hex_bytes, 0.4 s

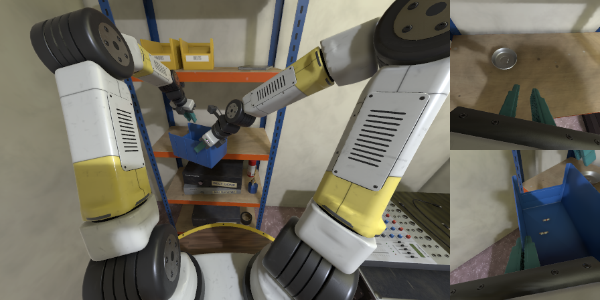R -113 330 549, -62 70 37, 48 -3 88, 3. L -184 293 801, 16 81 56, 94 5 -35, 24. Camera 476, 0 52 85, 100 0 0

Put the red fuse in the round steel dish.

800800800800800800FF05F099156E7634E28ACC8E
